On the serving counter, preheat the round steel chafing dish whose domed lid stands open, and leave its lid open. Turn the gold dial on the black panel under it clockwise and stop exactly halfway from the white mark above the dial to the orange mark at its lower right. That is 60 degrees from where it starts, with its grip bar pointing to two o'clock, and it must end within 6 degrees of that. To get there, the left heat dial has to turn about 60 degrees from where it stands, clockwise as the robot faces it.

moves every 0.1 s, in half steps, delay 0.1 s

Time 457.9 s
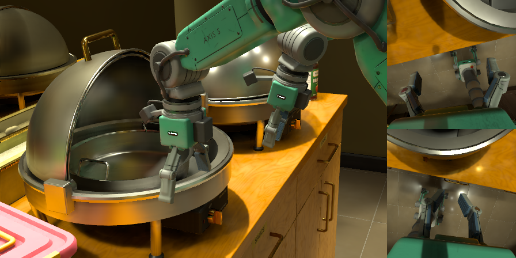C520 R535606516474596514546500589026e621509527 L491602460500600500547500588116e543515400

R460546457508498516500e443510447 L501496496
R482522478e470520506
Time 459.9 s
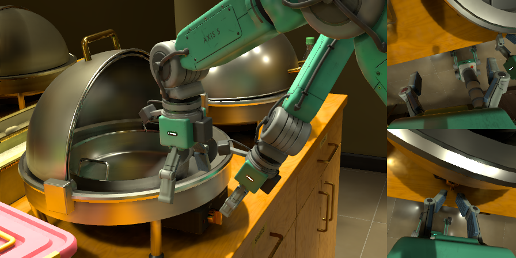C520 R511636500452584524545500589021e590523504 L491602459500600500547500588116e543514400

R491516506
R497508503501500502479
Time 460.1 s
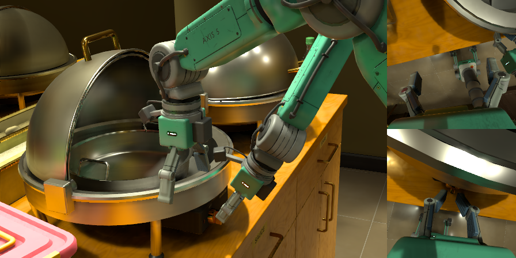C520 R509639501451584525545500589021e587526503 L491602459500600500547500588116e543514400

R499502502500500500500
hold
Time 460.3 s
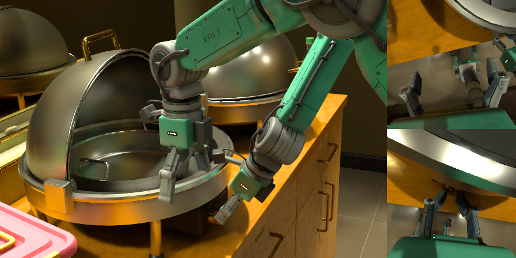C520 R509640501451584525545500589021e586527503 L491602459500600500547500588116e543514400

R502498499
hold
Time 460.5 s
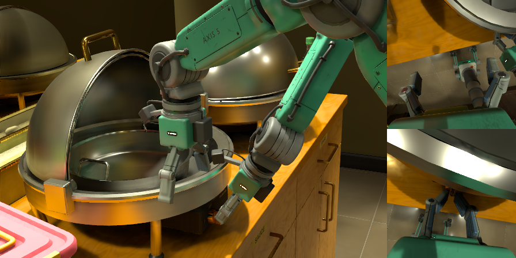C520 R509640501451584524545500589009e586528504 L491602459500600500547500588116e543514400

hold
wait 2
R504498501491500504500
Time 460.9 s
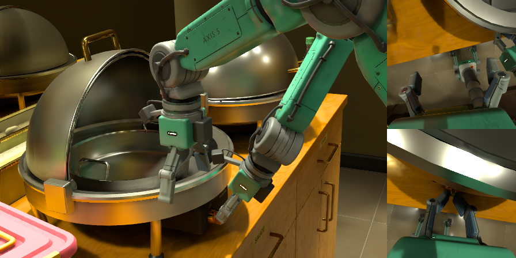C520 R509640501451584525545500589009e586528503 L491602459500600500547500588116e543514400

R504498501480500511500e508506547
R505498503471500516500
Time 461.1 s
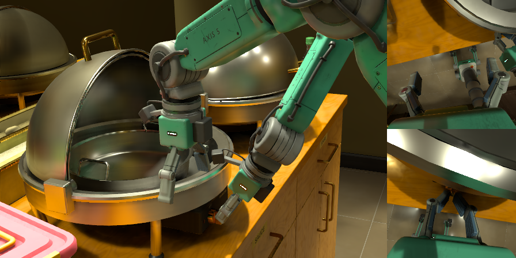C520 R509640502450584523545502589009e586527504 L491602459500600500547500588116e543514400

R505498503465500515500
R505500503463500516500
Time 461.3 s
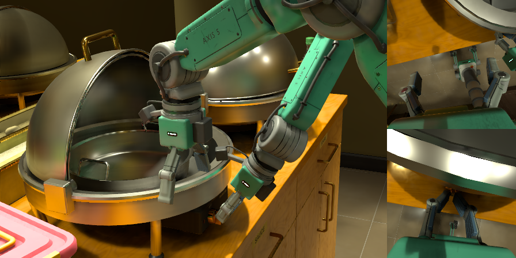C520 R509640502445582515544514589009e588528513 L491602459500600500547500588116e543515400

R504500501463500516500
R504500501465500517500
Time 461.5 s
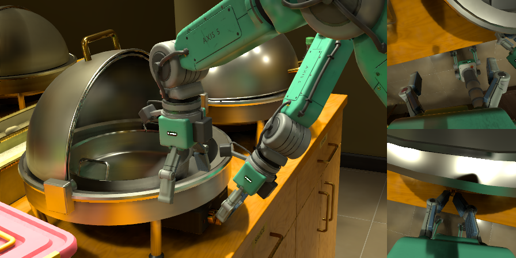C520 R509640502440580503543528586009e591533527 L491602459500600500547500588116e543514400

R504500501465500517500
R506500498465500515500
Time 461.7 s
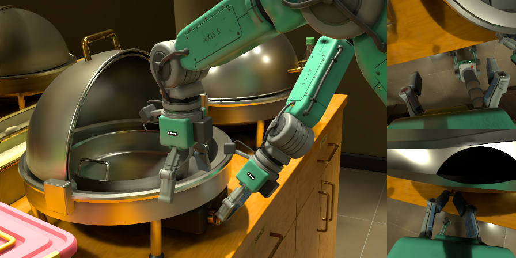C520 R509640502435576493540542581009e595541541 L491602460500600500547500588116e543514400

R506500498465500515500e547610595
R504500499465500515500e554628589
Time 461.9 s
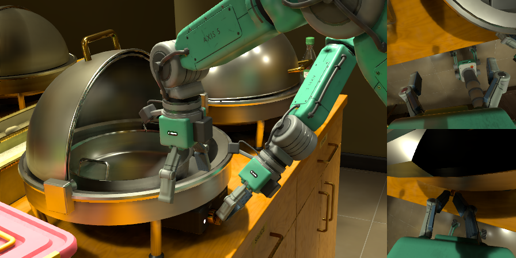C520 R509640503430570484537555575009e600551553 L491602460500600500547500588116e543514400

R503500497465500515500e556636574
R503500497465500517500
